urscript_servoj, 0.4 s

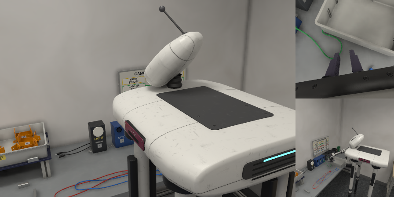R joints 70 103 -94 131 73 -98 116, 648 -137 107, 20 -48 -86, -83 -54 11, 26. Torso joints 605. Base. Camera -586 420 838, 87 -37 -32, -40 -92 -3
servoj([1.2204, 1.7943, -1.6347, 2.2781, 1.2738, -1.7120, 2.0163])
rq_move(195)
set_torso([0.605])
set_base([0.000, 0.000, 0.0000])

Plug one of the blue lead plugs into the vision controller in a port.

servoj([1.2048, 1.8494, -1.6475, 2.3474, 1.4886, -1.7964, 2.3762])
